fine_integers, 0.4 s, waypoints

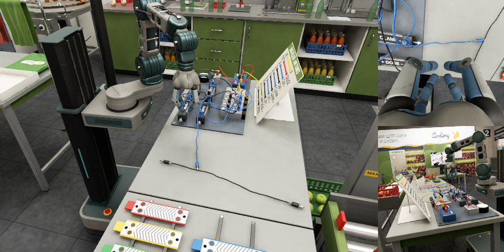R 403 -129 1013, 1 -7 -100, -64 -77 5, 27, tips 0 -23 157, 22 0 157, 0 23 158, -23 0 157. Base. Camera 572 -1043 1584, -14 80 -59, 99 17 -1
40252,-12907,101284,28921,-10443,536,2657,0,-2273,15744,2236,0,15734,0,2284,15760,-2267,0,15705,0,0,0

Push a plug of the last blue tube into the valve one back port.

44612,-9602,91211,31608,-10946,-1742,2637,0,-2277,15742,2299,0,15733,0,2292,15756,-2273,0,15701,-8,1,1
